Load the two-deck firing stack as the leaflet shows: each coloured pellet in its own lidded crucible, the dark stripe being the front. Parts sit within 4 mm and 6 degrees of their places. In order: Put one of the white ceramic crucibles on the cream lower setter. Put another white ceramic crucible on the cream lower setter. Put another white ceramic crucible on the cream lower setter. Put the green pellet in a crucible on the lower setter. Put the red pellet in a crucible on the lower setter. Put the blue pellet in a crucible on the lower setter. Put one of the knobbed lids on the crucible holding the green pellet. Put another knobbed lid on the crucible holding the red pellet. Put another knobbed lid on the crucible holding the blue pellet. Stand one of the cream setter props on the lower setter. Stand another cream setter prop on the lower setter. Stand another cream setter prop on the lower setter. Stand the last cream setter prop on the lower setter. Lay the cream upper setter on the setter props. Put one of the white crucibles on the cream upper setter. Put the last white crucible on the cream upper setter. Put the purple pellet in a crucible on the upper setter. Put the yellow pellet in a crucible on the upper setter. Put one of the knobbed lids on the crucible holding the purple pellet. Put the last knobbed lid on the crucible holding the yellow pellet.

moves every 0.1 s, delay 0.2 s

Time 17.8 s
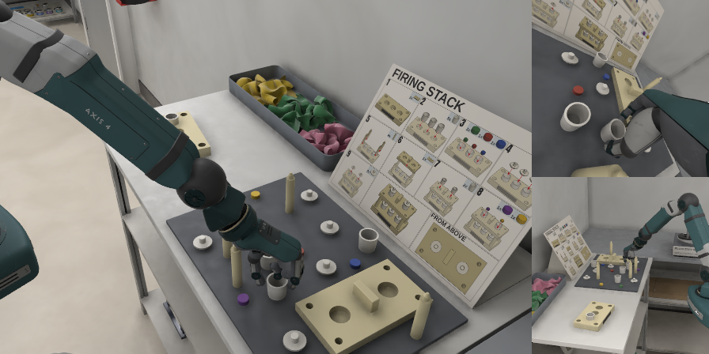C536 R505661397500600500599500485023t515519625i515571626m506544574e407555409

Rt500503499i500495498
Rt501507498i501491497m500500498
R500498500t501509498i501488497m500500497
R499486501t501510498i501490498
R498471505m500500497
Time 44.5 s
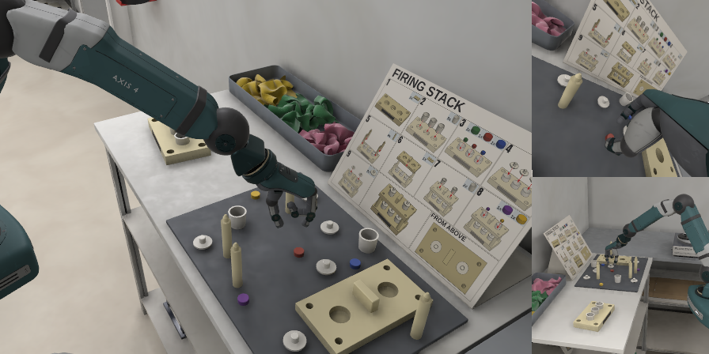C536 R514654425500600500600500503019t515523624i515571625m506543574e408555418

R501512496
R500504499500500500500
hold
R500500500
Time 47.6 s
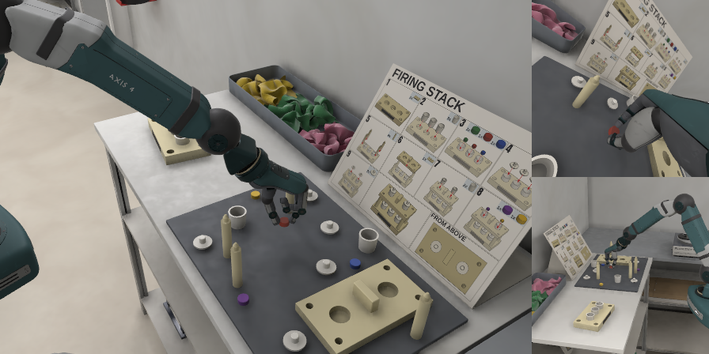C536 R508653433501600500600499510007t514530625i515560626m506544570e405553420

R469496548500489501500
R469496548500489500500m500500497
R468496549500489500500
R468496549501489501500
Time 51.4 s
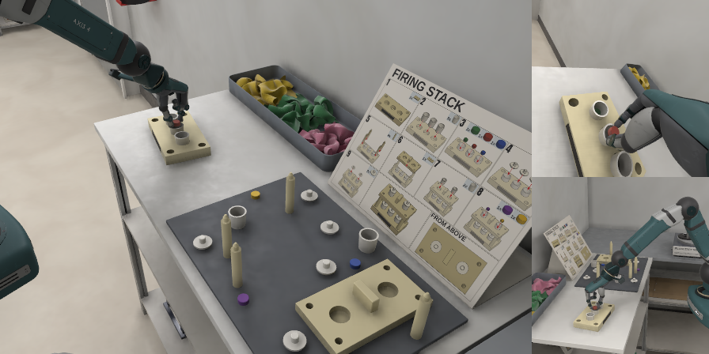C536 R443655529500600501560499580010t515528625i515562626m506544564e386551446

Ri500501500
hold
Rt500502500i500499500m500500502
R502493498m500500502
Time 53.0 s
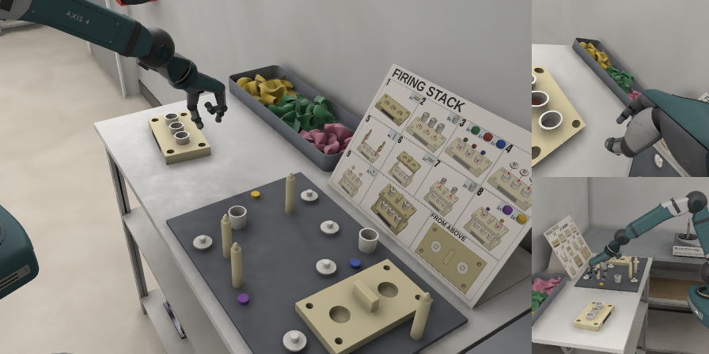C536 R472639496501600501582499557019t515523624i515571626m506543574e386547430

R540496453500512499500
R540497453499511500500
R539497454499511500500
R539497454500511500500
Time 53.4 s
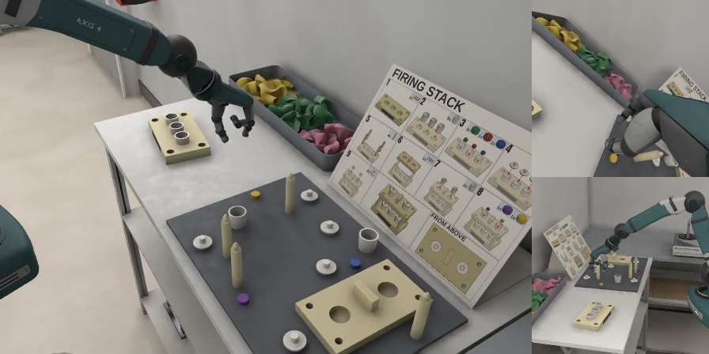C536 R487638478501600501591499542019t515523624i515571626m506543574e391548428

R539497453500511499500
R539498453500510499500
R539500453499510500500
R539501453500510500500
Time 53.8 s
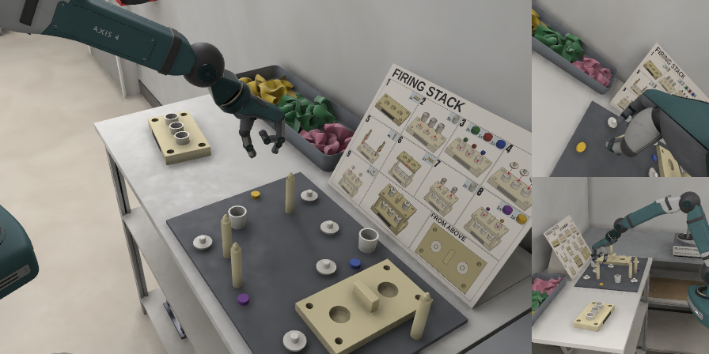C536 R503637460501600501596499527019t515523624i515571626m506543574e399551425

R538503454500509499500
R537505455500508499500
R537508455500508499500
R537513455500508500500
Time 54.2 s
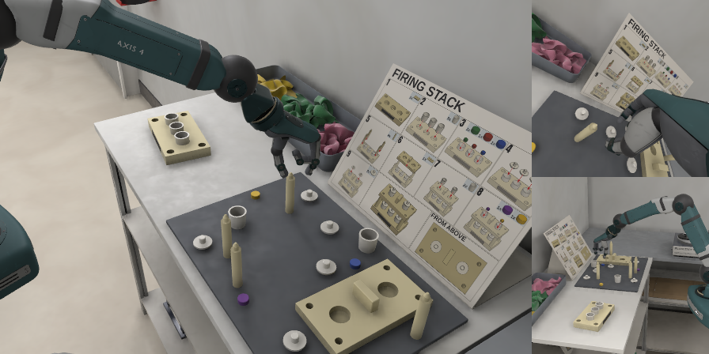C536 R517637444501600500599499515019t515523624i515571626m506543574e406554422

R536518456500507499500
R533525460500506499500
R530533464500506499500
R523537473500504499500
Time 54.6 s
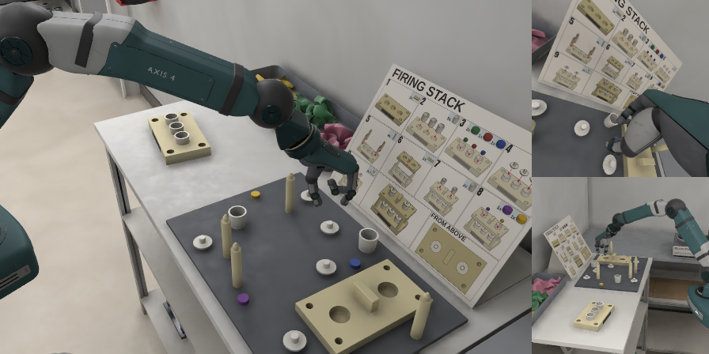C536 R532642426500600500600500504019t515523624i515571626m506543574e419563418

R514537483500502499500
R506529492500501499500
R502518496
R500508499
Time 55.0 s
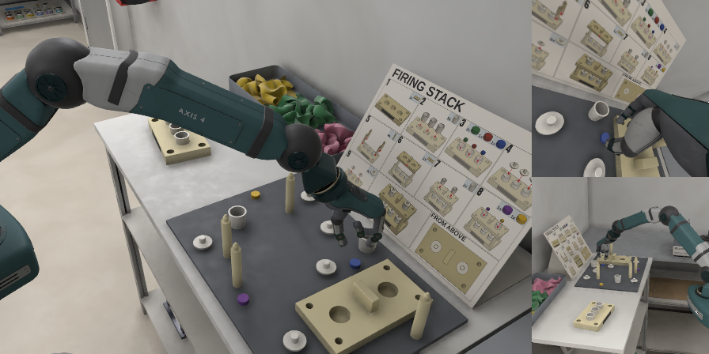C536 R542658415501600500600499497019t515523624i515571626m506543574e430574414

R500502500
hold
hold
R499506499
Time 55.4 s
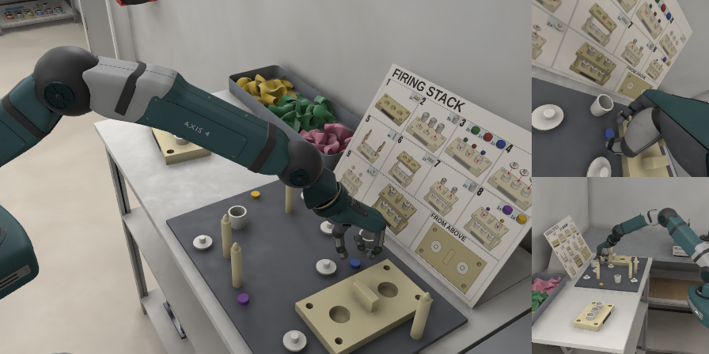C536 R542661414501600500600499497019t515523624i515571626m506543574e431575414

R499511499
R499512500500500501500
R500509500
R500505500
R500502500
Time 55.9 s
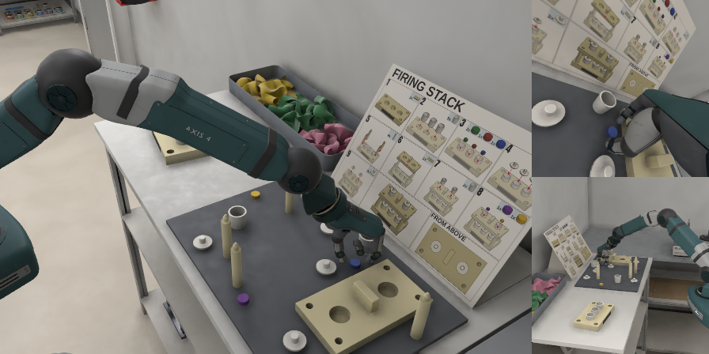C536 R542664414501600500600499497019t515523624i515571626m506543574e432576413

hold
Ri500499500
Rt500504500i500494500
R500500500
Rt500504500i500494500
Rt500504500i501492499
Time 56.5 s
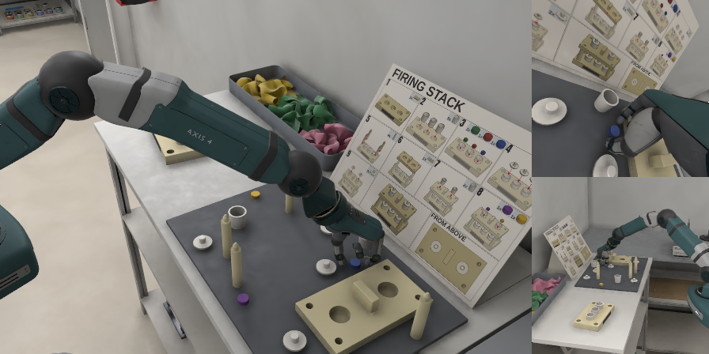C536 R542665414501600500600499497017t515525624i515570626m506543574e432577413

Rt500504500i501493499
Rt500504500i501493500
Rt500504500i500495500
R500501500t500502499i500498499
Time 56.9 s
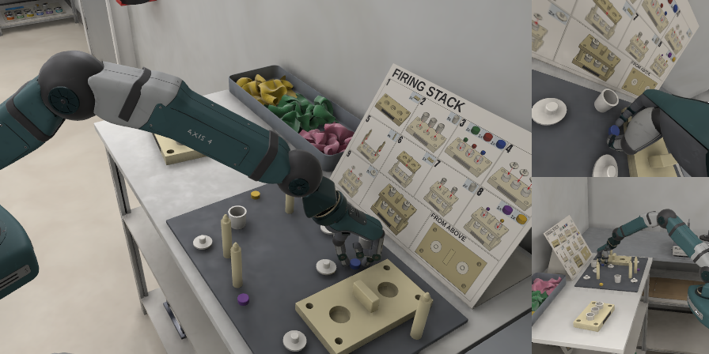C536 R542665414501600500600499497009t515529624i516562625m506543574e432577413

Rt501506498i501495497m500500498
Rt500506498i501495498m500500497
R500498500t500507498i501493498
R500486501t500507499m500500497
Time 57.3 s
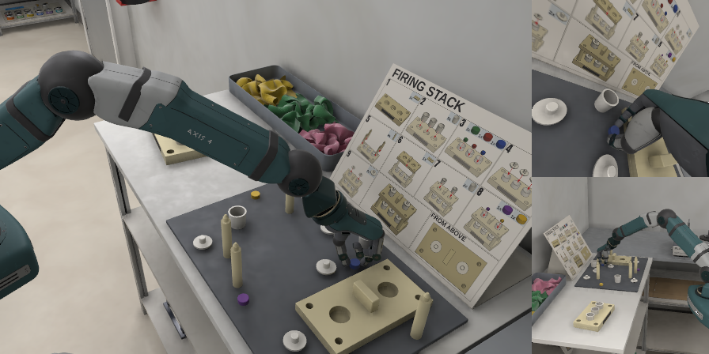C536 R542665414501600500600499497007t515530624i516561625m507544573e432577413

R498471503m500500497
R492458508500499500500m500500497
R485453516500497500500
R477456525500496500500m500500497
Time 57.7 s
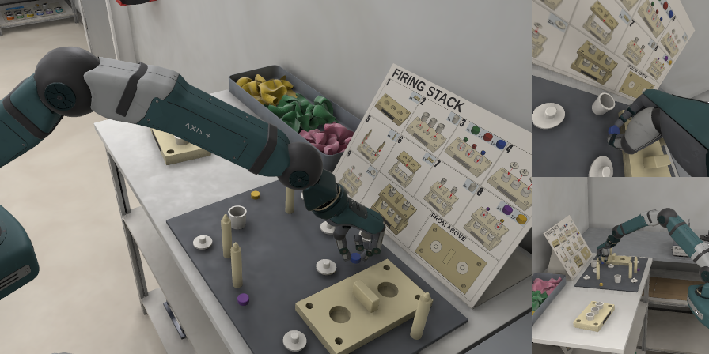C536 R541658415501600500600499497007t515530624i516561625m507544569e428572414

R471463532500495500500
R467473537500493500500
R464481541500492501500m500501498
R462487543500492501500
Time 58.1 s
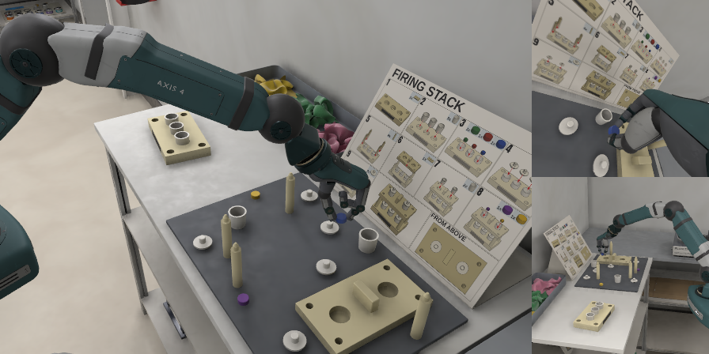C536 R533642423501600500600499502007t515530624i516561625m507544567e419563417

R461491544500492501500
R461495544500491501500
R461498545500491501500
R460501546500490501500
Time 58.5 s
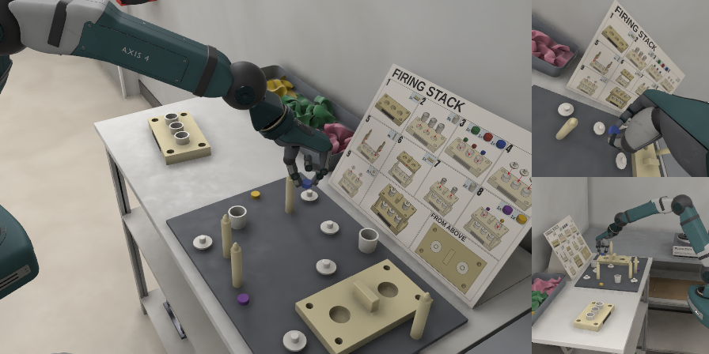C536 R518636440501600500599499514007t515530624i516561625m507545565e406554421

R460503546500490501500
R460505546500490500500
R461506546501490500500
R460507546500489501500
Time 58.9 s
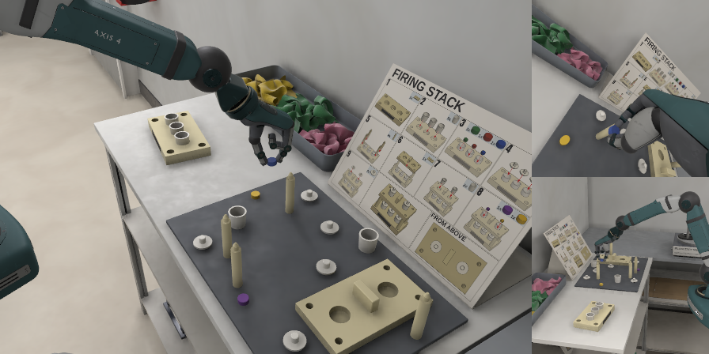C536 R501636457501600500596499528007t515530624i516561625m507545565e396549424

R460507546500488501500
R460507546500488501500
R460506546501488501500
R460507546501488501500
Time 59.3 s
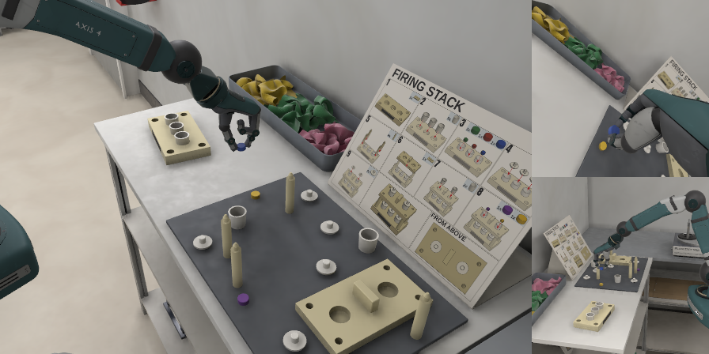C536 R484639477501600500590499544007t515530624i516561625m507545565e387547427

R460506546501488500500
R459507546500487500500
R459508546500487500500
R459512546500487501500
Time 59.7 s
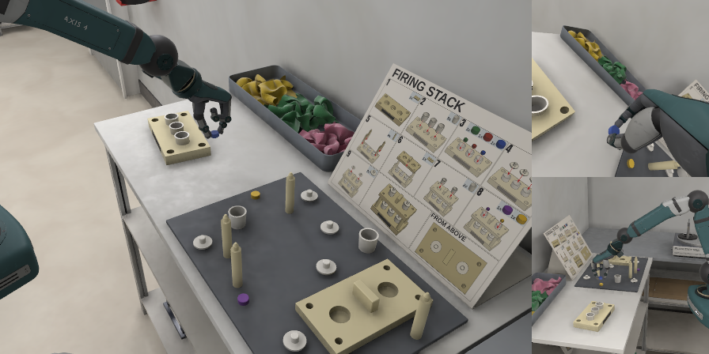C536 R470641493501600500582499557007t515530624i516561625m507545565e384546429

R461515544501488501500
R469520535501491501500
R478523525501494500500
R487519514
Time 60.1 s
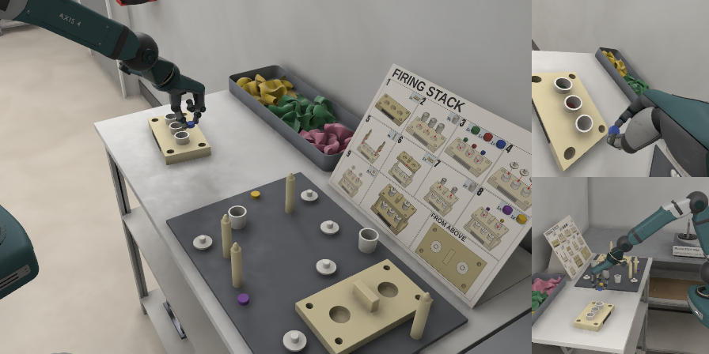C536 R454645510501600500570500571007t515530624i516561625m507545565e382547434

R494512507500498500500
R497505502
R499502501
hold
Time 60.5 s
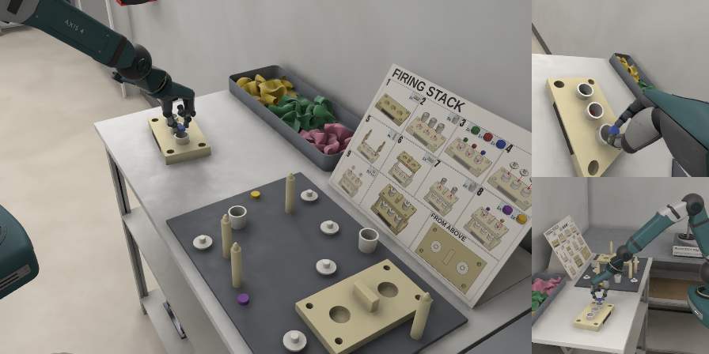C536 R448653516501600500566499575007t515530624i516561625m507545565e384548439

hold
R500504501
R500507501
R500506501
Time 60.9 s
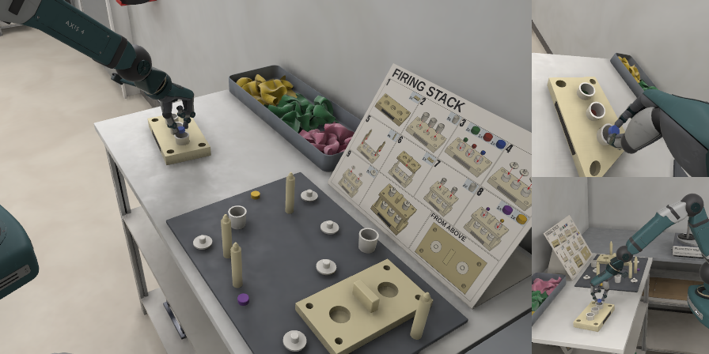C536 R448653517501600500566499575007t515530624i516561625m507545565e384549439

R500502500
hold
hold
Rt501505498i501496499
Rt500502500i500499500
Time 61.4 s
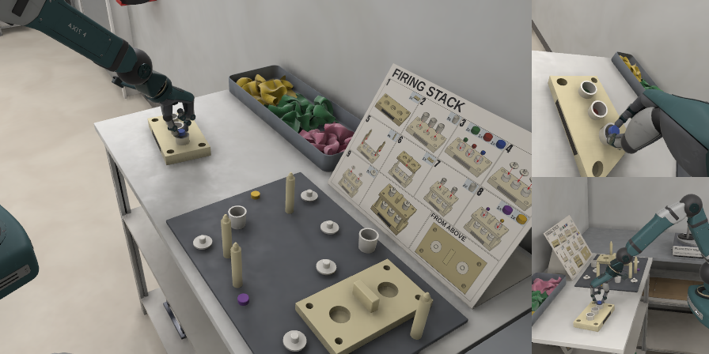C536 R448655517501600500566499575007t515530624i516561625m507545565e385549440

Rt500499500i500501500
Rt500497500i500503500
Rt500495500i500505500
Rt500492500i500509500m500498503
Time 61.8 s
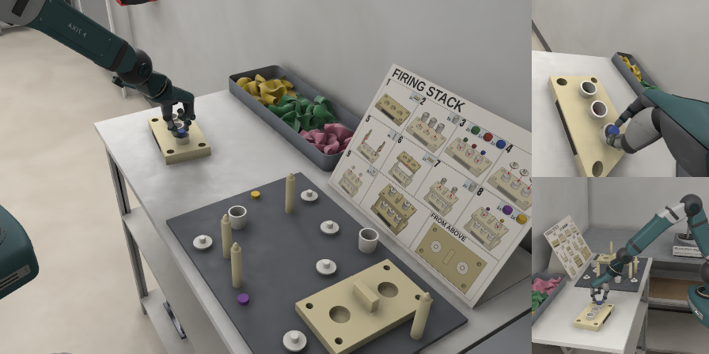C536 R448655517501600500566499575010t515529625i516562625m507545565e385549440

Rt500494500m500499505
Rt500497500m500499506
Rm499500506
hold
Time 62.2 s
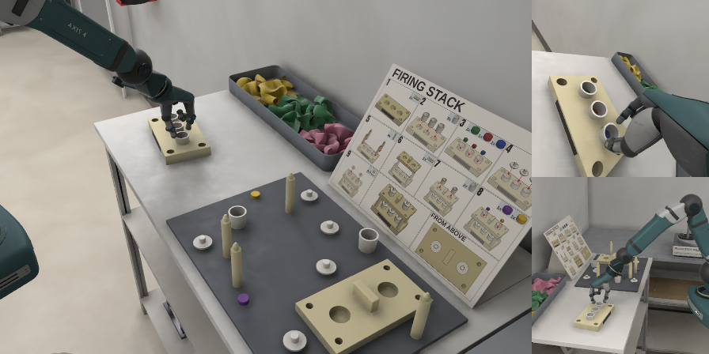C536 R448655517501600500566499575020t515522624i516571625m507543569e385549440

R501498501m500500503
R507490507500501500500
R514481514
R524475524
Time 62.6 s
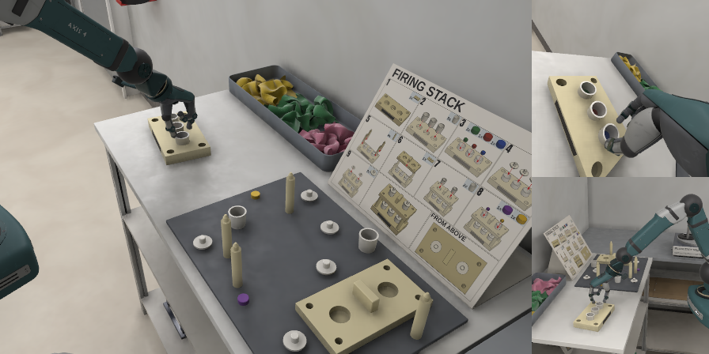C536 R449654518501600501566499575020t515522625i516572625m506543574e385549440

R531474531
R531477531500501501500
R525481525
R516487515500500500500
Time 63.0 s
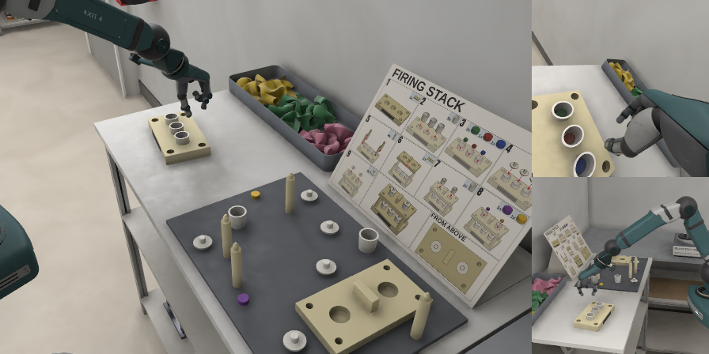C536 R459645528500600500566500575020t515522625i516572625m507543574e389551444

R508493508
R503498503
R501499501
hold
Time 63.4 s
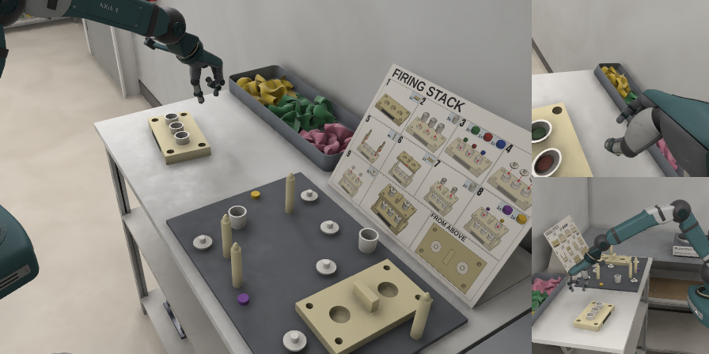C536 R464640534500600500567501574020t515522625i516572625m507543574e393555448

hold
R509502490500503500500t500501500
R519504478500505500500t500505499i500496499m500500499
R528506467500508500500t500502500i499498500m500500501
R533508461500509500500t500504500i500497500m499500500
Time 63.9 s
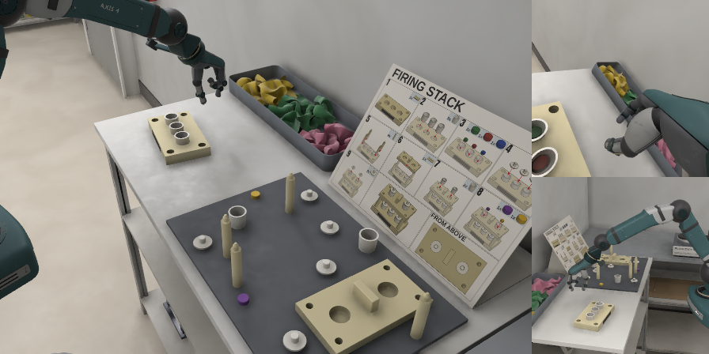C536 R467640531500600500569500573020t515523625i516572625m507543574e394555448

R536508457500510500500t500505499i500496499m500500497
R538508456500511500500t500502500i500499500m500501500
R538508455500511500500t500498500i500501500
R538509455500510500500m500500502
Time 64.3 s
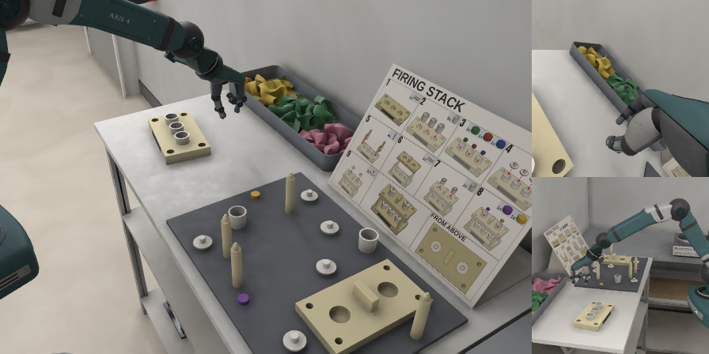C536 R480643516500600500578500563012t515528624i516567625m506543572e397555444

R538508455500510499500
R538508455500510499500
R538508455500510500500
R538508455500510500500
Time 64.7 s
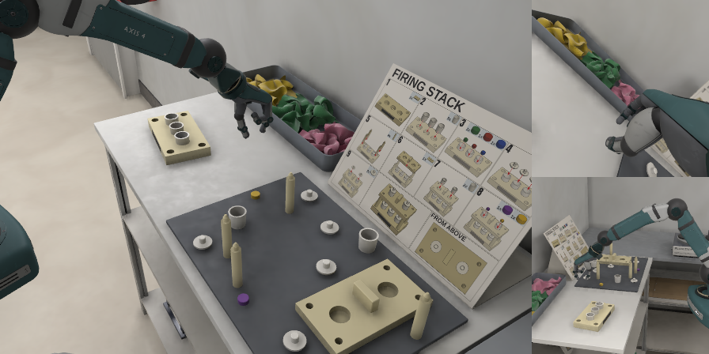C536 R495647498500600500586500550016t515525624i516569625m506543574e403556440

R537508455499510500500
R537508455500509500500
R537510455500509499500
R534513458500508499500
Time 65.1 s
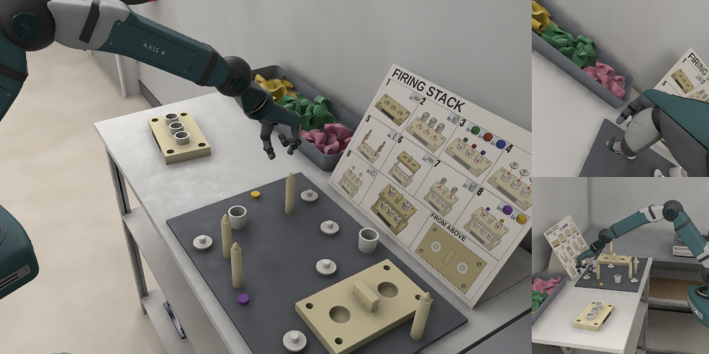C536 R511650480499600500593501538016t515525624i516569625m506543574e411560436

R525516468500506500500
R516518480500504500500
R507512491
R502505496
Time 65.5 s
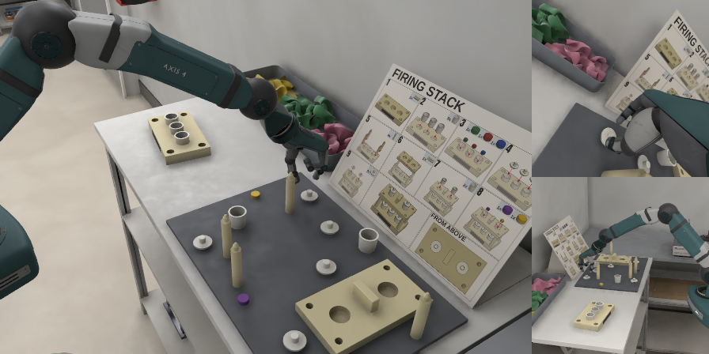C536 R523657465499600500596501527016t515525624i516569625m506543574e420566432

hold
hold
R500505500t500505500i500497500
R500509501
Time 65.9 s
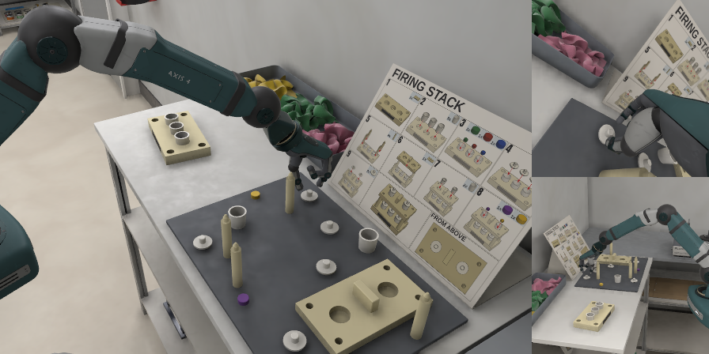C536 R524658464500600500596500527016t515525624i516569625m506543574e421567432

R500511501t500505500i500497500
R500508500t500504500i500497500
R500505500t500503500i500497500
Rt500503500i500497500
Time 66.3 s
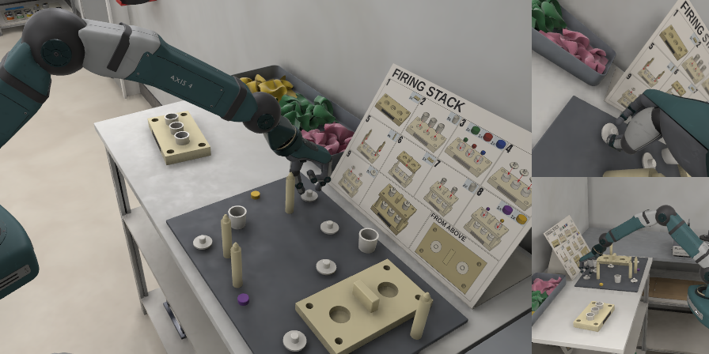C536 R524662465500600500596500527010t515530624i516567625m506543574e422568432

R500500500t500504500i500497500
Ri500497500
Rt500504500i500496500
Rt500504500i500496500
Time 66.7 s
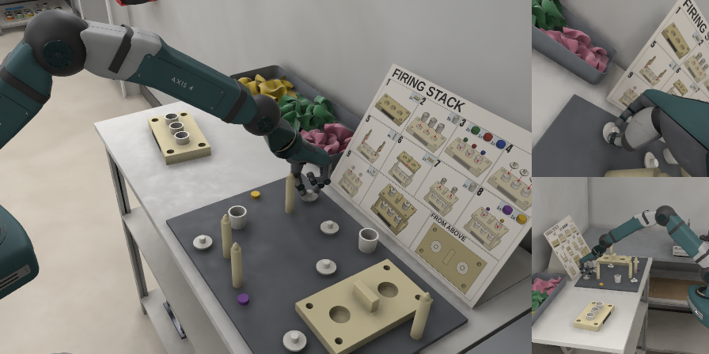C536 R524662464500600500596500527004t515534624i516563625m506543574e422568432

Rt500504500i500496500
R499498501500499500500t500501499i500499499
R494491506500498500500t500505498i500495498m500500499
R486483512500497500500t500507497i501493497m500500497
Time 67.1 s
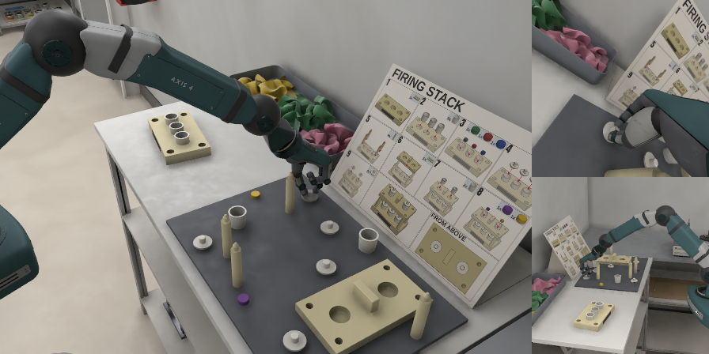C536 R524662465500600500596500527001t515536625i516561626m506543574e422568432

R474482523500495500500i501494498
R463488532500493500500m500500497
R458492538500491500500t501506498m500500497
R457493539500491500500m500500497
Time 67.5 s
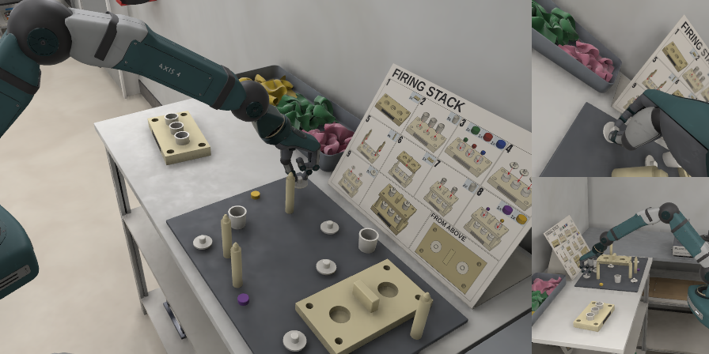C536 R514656473500600500594500534000t515536624i516560625m507544571e415562434

R457494540500490501500m500500497
R456494540500490501500
R456494540500490500500m500500497
R456494540500490500500
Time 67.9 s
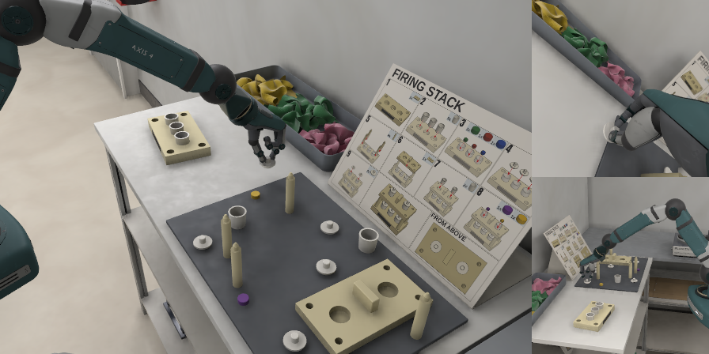C536 R496654489500600500589500546000t515536624i516560625m507544568e405556437

R456494541500489501500
R456494541500489501500m500500497
R455494541500489501500
R455494540500489501500
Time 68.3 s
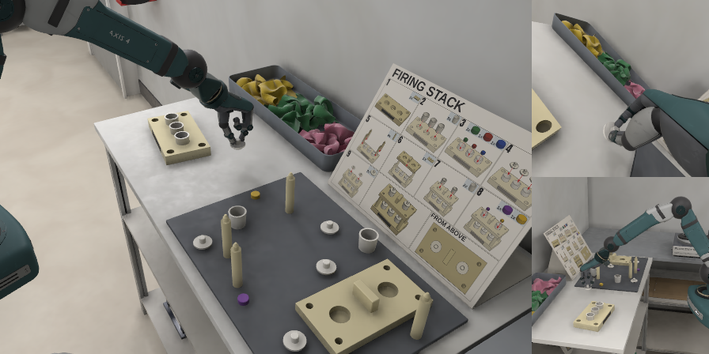C536 R481651502500600500581500558000t515536624i516560625m507544566e399554439

R455494541500489500500m500501499
R455494541500488500500
R455494541500488500500
R455494540500489500500
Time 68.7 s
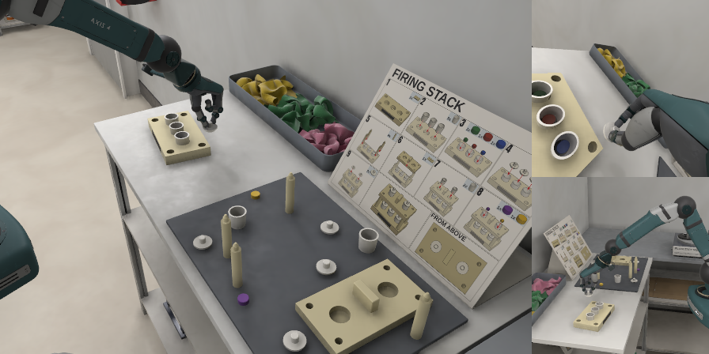C536 R461649520500600500569500572001t515537624i516560625m507544563e390552442

R455496540501489501500
R457499538501490501500
R467506530500492500500
R478512519500495500500
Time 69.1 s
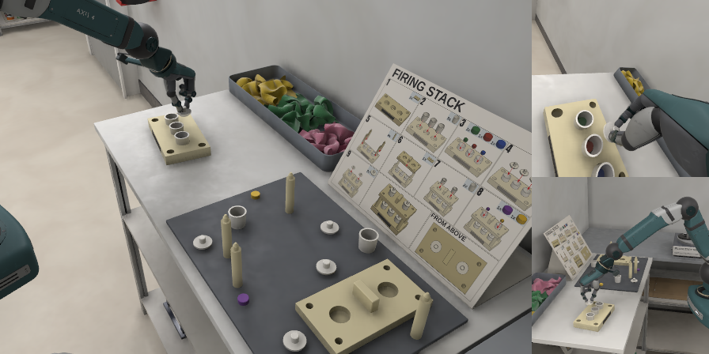C536 R443647536500600500557500582001t515537624i516560625m507545563e386552447

R489510510
R495504504500499500500
hold
hold
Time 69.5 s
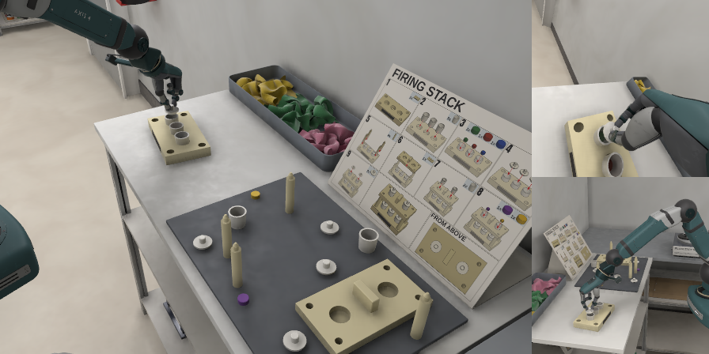C536 R438651541500600500553500585001t515537624i516560625m507545563e385553450

R499505499
R498509498
R498510498
R500508499
